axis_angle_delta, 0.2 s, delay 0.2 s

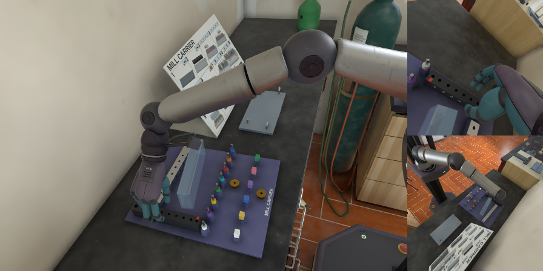R 671 308 67, 0 0 -100, -9 100 0, 37, tips 15 20 124, 24 73 125, 6 73 125, -10 40 67, -21 39 60. Base. Camera 339 593 673, 38 -63 -68, -90 -41 -13

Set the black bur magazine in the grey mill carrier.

position: 0.0 0.0 -1.2; rotation: 0.99 -0.10 -0.06 0.5; thumb: 0.0 0.0 0.0; index: 0.0 0.0 0.0; middle: 0.0 0.0 0.0; ring: 0.0 0.0 0.0; little: 0.0 0.0 0.0
base: 0.0 0.0 0.0
